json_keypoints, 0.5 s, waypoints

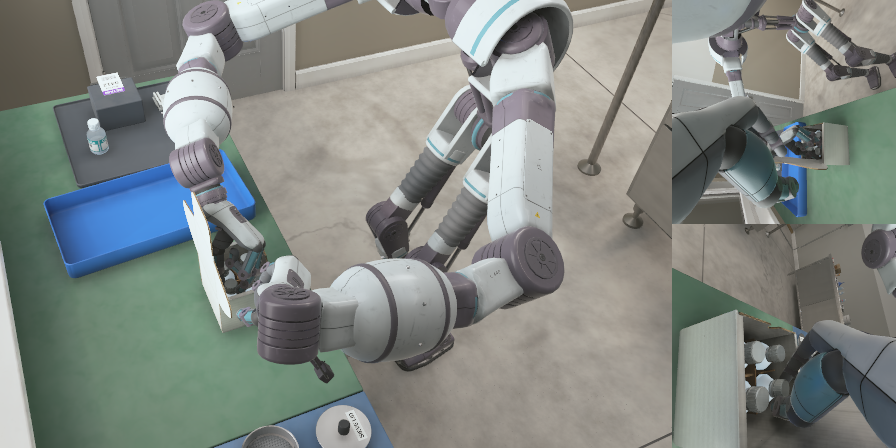R 702 215 96, 44 37 -82, -65 76 -1, 11, tips 22 36 153, 23 79 155, 9 56 78. L 736 418 301, 34 -55 -76, 80 60 -7, 20, tips 22 -30 153, 23 -86 155, 9 -54 93. Base. Camera 1002 1073 1234, -36 -58 -73, -87 48 5
{"right": {"points": [650.1, 171.1, 194.4, 712.7, 203.5, 96.0, 692.3, 227.1, 95.7], "thumb": [22.2, 35.7, 153.0], "index": [23.3, 78.8, 154.8], "middle": [9.2, 55.7, 78.3]}, "left": {"points": [694.6, 484.0, 392.0, 751.7, 430.0, 299.1, 719.7, 406.1, 302.0], "thumb": [21.6, -29.6, 153.0], "index": [22.8, -86.0, 155.1], "middle": [8.5, -54.0, 92.7]}, "base": [0.0, 0.0, 0.000]}

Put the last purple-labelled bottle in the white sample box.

{"right": {"points": [650.2, 171.2, 194.3, 714.6, 201.4, 96.0, 690.7, 229.2, 95.7], "thumb": [22.2, 31.8, 153.1], "index": [23.2, 81.5, 154.7], "middle": [9.1, 55.7, 78.2]}, "left": {"points": [694.5, 483.9, 392.0, 751.5, 429.9, 299.1, 719.7, 406.0, 302.1], "thumb": [21.5, -30.0, 153.8], "index": [22.7, -86.3, 155.1], "middle": [8.5, -54.2, 93.5]}, "base": [0.2, -0.2, 0.000]}
